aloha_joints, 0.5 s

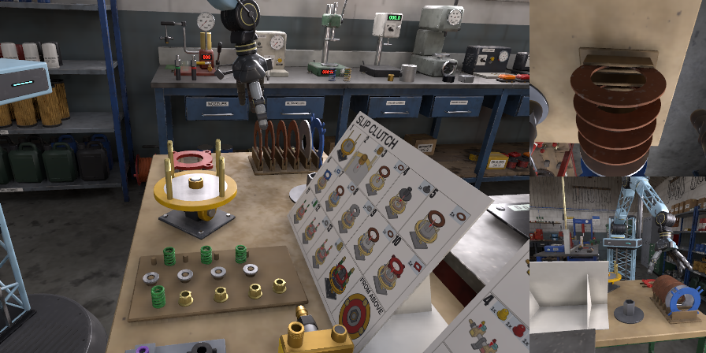R joints -31 45 12 93 -20 33 -62, 668 490 1013, 18 10 -98, -45 89 1, 152, tips 0 -90 176, 30 124 157, 0 87 178, -30 125 157. Torso joints 622. Base. Camera 991 -570 1308, -24 88 -41, 96 28 4
[-0.548, 0.780, 0.208, 1.617, -0.342, 0.577, -1.079, 1.00, 0.000, -0.090, 0.176, 0.030, 0.124, 0.157, 0.000, 0.087, 0.178, -0.030, 0.125, 0.157, 0.622, 0.000, 0.000, 0.000]

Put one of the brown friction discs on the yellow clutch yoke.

[-0.575, 0.888, 0.171, 1.603, -0.379, 0.486, -1.051, 1.00, 0.000, -0.090, 0.176, 0.030, 0.125, 0.157, 0.000, 0.087, 0.178, -0.030, 0.125, 0.157, 0.622, 0.000, 0.000, 0.000]
